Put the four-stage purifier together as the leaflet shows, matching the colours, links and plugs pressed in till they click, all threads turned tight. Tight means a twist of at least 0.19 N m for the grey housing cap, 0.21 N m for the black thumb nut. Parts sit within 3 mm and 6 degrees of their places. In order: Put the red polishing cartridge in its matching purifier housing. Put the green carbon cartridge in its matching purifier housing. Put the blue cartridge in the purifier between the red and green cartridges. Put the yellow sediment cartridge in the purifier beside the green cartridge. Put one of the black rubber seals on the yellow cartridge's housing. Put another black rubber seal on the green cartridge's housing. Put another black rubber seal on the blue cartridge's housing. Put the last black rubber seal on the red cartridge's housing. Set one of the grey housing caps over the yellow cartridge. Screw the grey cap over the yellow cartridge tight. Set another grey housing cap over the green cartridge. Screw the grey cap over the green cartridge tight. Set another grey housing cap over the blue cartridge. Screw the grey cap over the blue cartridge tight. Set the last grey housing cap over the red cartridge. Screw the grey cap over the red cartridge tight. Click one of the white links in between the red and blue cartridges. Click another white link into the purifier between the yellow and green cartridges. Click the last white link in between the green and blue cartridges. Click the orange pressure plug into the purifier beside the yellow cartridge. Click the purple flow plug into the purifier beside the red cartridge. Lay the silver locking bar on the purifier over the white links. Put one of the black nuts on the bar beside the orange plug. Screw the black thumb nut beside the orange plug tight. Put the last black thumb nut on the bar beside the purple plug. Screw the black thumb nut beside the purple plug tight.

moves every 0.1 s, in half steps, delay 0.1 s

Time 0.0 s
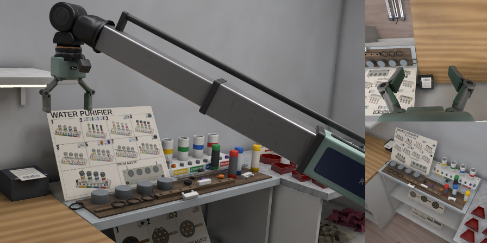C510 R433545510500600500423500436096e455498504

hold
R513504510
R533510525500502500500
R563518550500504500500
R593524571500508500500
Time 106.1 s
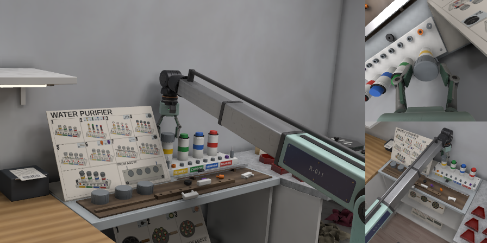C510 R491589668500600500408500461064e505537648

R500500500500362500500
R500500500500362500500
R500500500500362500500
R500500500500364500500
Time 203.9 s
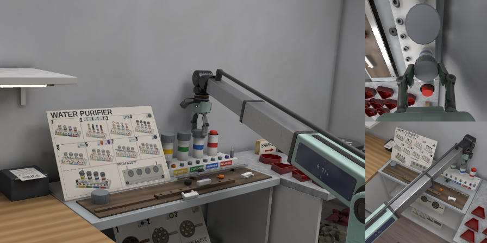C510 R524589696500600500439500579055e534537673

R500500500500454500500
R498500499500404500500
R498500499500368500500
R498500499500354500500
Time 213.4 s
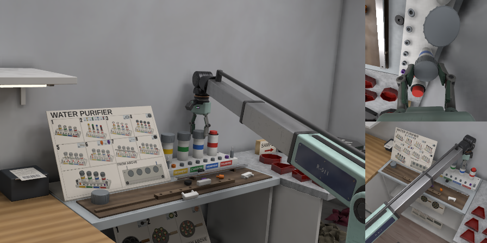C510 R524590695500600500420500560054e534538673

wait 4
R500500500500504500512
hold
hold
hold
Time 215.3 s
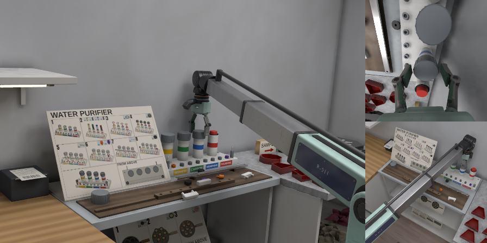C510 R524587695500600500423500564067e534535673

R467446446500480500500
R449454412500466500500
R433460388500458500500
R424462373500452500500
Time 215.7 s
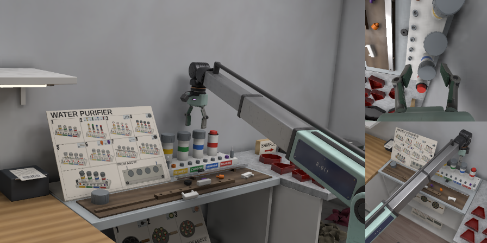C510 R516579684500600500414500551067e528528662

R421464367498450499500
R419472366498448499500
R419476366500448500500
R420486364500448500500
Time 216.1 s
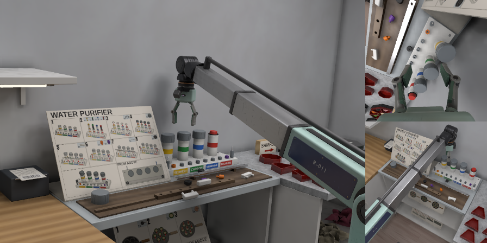C510 R503574661500600500403500524066e516524641

R420494364500448500500
R418498364498448499500
R418500364498448499500
R418498364499448502500
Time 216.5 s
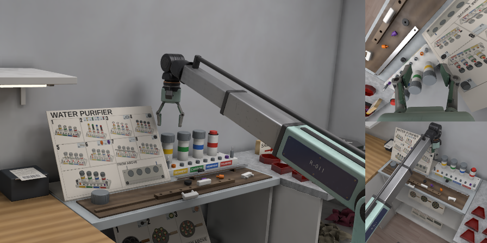C510 R489573639501600500400501494067e504523620

R418500364499448502504
R418500364499448502500
R418502364498448499500
R420508364498450499500
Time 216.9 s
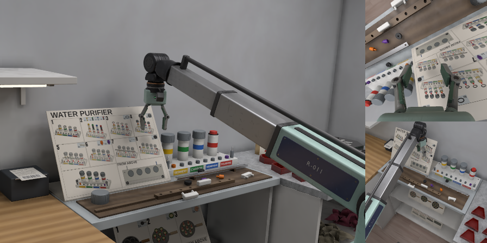C510 R476573616500600500406500465071e493523599

R420516364500450500500
R423538371500452500500
R427560378500454500500
R433584388498456499500
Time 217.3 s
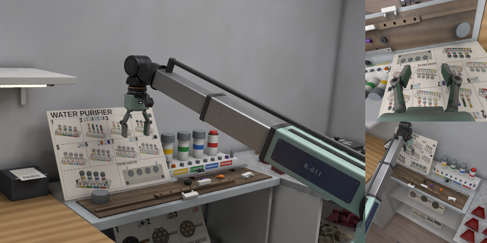C510 R463578594500600501420501440070e482528580

R436598396497460501500
R439608399499462502500
R442608403499464502500
R445604406500464500500
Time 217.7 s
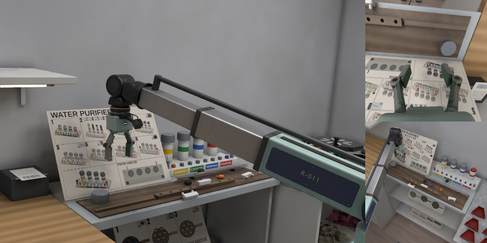C510 R452595577500600500435500424071e473543564

R450596415500468500500
R459576434500474500500
R472554453499482502500
R485528474
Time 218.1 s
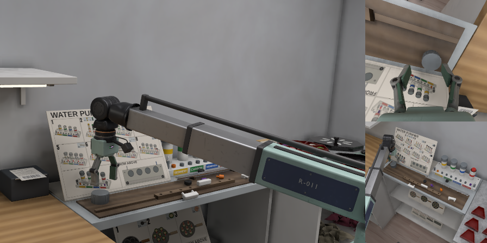C510 R445609565500600500449501414071e467555554

R494512489
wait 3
R500500500
hold
hold
R498516499
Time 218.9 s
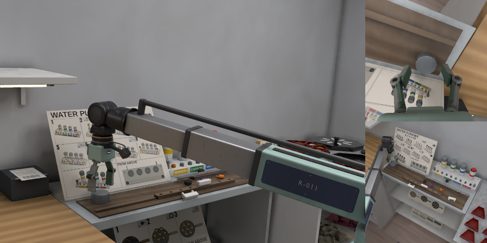C510 R444610564500600500450500413071e467557553

R497532501
R497544501
R499542502
R500528500
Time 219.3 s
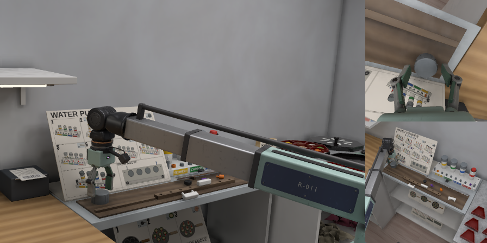C510 R444616564500600500450500413070e466562553

hold
R500504500
hold
R500500500500500500460
R500500500500500500460
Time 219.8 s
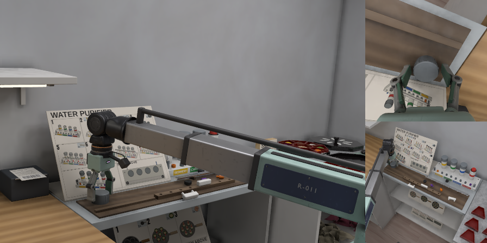C510 R444618564500600500450500413071e466563553

R500500500500500500460
R500500500500500500460
R500500500500500500490
R500500500500500500490
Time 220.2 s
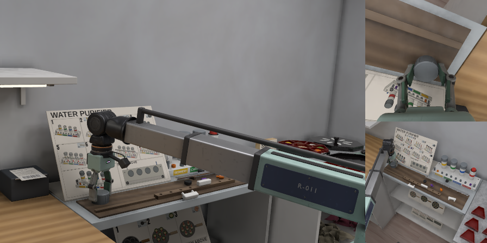C510 R444618564500600500450500413054e466563553

R500500500500500500490
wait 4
R501480503
R505460509501498498500
R521434531500490500500
R539418556500482500500
R554408580500476500500
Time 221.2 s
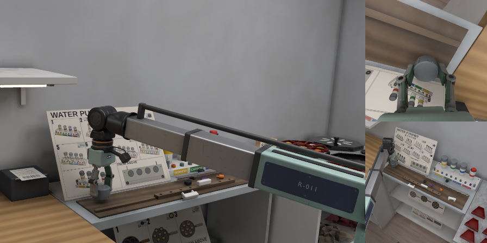C510 R446611566500600500453500412054e469556556

R561400594500474500500
R563398600501472498500
R567396601501470498500
R568398604501470498500
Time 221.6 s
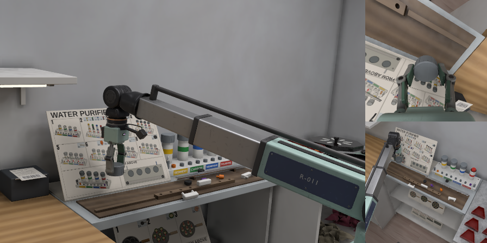C510 R454597580500600500464500407054e475545567

R572404606500468500500
R575418613500468500500
R579438619500466500500
R583462626501464498500
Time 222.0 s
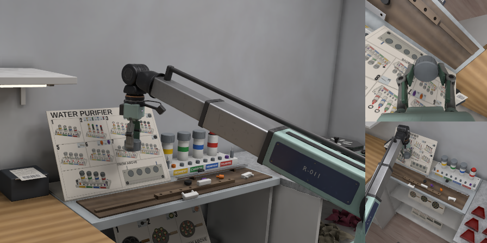C510 R468579600500600500484500401054e488528587

R585480631501462498500
R588492632500460500500
R589496635500460500500
R589500635500460500500
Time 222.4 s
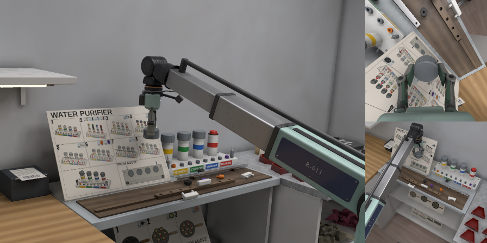C510 R482575621500600499506499400054e500526607

R588500634503462499500
R588500634503462499500
R588500632500462500500
R588500632500460500500
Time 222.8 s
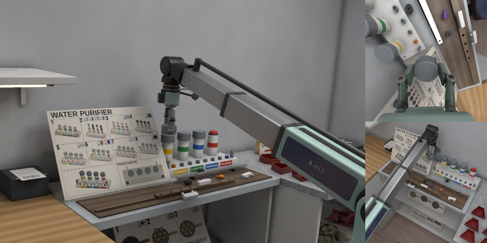C510 R496575644500600500528500404054e512525627

R588500634500460500500
R588502634503460499500
R589504635503462499500
R590508633500462500500
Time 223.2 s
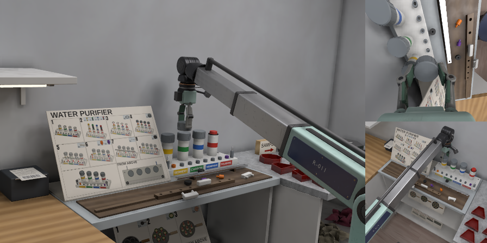C510 R511576666500600500550500413054e525525648

R590510633500462500500
R588514632500460500500
R587516632500462500500
R582516627500464500500
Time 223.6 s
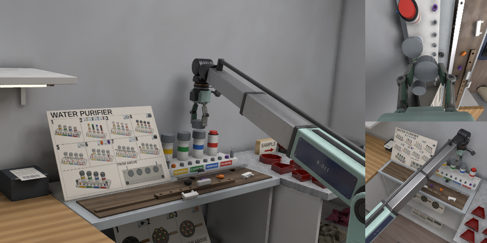C510 R526577688500600499568500426054e537527669

R578514617503466499500
R560510592503472499500
R543506562503480499500
R524504535
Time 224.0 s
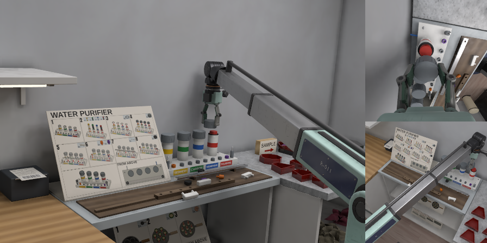C510 R538580707500600500580500440054e547528685

R511502516500496500500
hold
hold
hold
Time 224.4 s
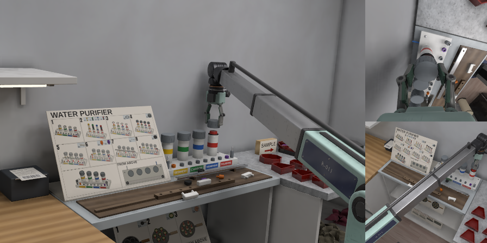C510 R540580710500600500582500443054e548529687

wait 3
R499516497
R502532496
R502540496
R501536498
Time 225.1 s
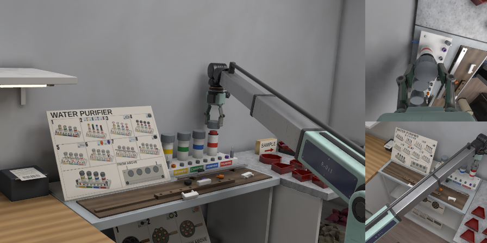C510 R540583709500600500582500443054e548532686

R500526500
R500518500
R499514502
R499512502
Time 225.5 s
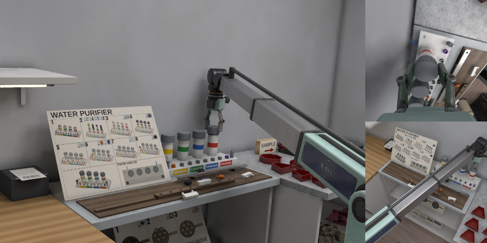C510 R540587709500600500582500442054e548535686

R497512501
hold
hold
hold
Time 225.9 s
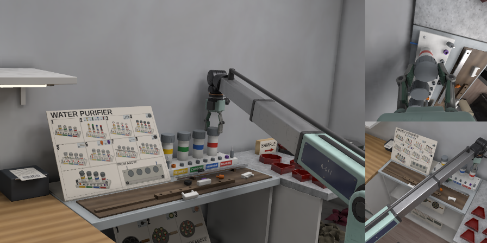C510 R540589709500600500582499442054e548536686

R500502500502548501500
R500502500502596501500
R500502500502634501500
R498502499502646501500
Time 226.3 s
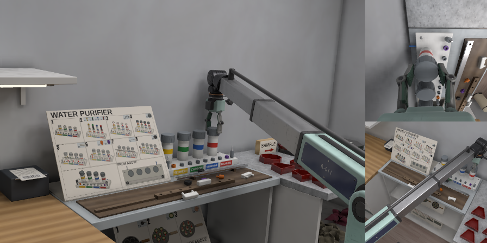C510 R540589709500600500552500414054e548536686

R498502499502648501500
R498502499502650501500
R498502499500650500500
R498502499500650500500
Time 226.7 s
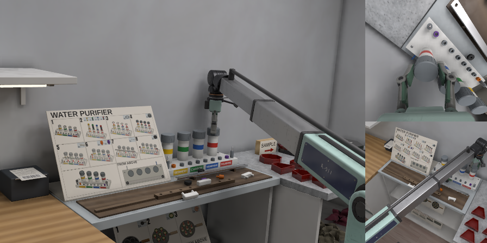C510 R540589709500600499470499405054e548537686

R498502499500650500500
R498502499500650500500
R498502499501650498500
R498502499501650498500
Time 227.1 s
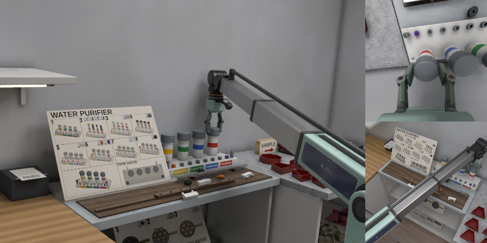C510 R540589709500600500408500461054e548537686

R498502499500650500500
R498502499500650500500
R497502501500650500500
R497502501500642500500
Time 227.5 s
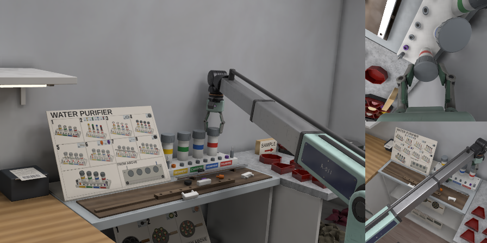C510 R540589709500600500410500544054e548537686

R497502501500604500500
R498502499498558499510
hold
R498502499500500500500
